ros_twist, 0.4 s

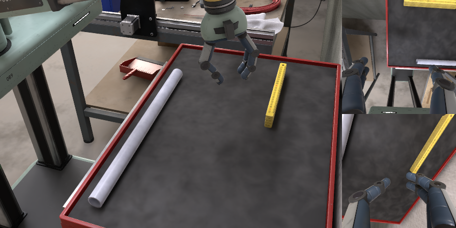R 708 -152 136, 18 5 -98, 84 52 18, 33, tips 0 -27 145, 12 23 146, -12 23 146. L 594 103 210, 0 0 -100, 0 -100 0, 126, tips 0 75 145, 12 -74 147, -12 -74 147. Camera 847 -836 578, -30 73 -62, 94 35 -5

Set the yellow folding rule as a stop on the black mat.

right_twist: {linear: {x: 0.099, y: 0.144, z: -0.077}, angular: {x: 0.10, y: -0.09, z: -0.67}}
right_gripper: {position: 0.035}
right_thumb: {thumb_x: 0.000, thumb_y: -0.006, thumb_z: 0.003}
right_index: {index_x: 0.000, index_y: 0.009, index_z: 0.003}
right_middle: {middle_x: 0.000, middle_y: 0.009, middle_z: 0.003}
left_twist: {linear: {x: 0.000, y: 0.001, z: 0.000}, angular: {x: 0.00, y: 0.00, z: 0.00}}
left_gripper: {position: 0.126}
left_thumb: {thumb_x: 0.000, thumb_y: 0.000, thumb_z: 0.000}
left_index: {index_x: 0.000, index_y: 0.000, index_z: 0.000}
left_middle: {middle_x: 0.000, middle_y: 0.000, middle_z: 0.000}
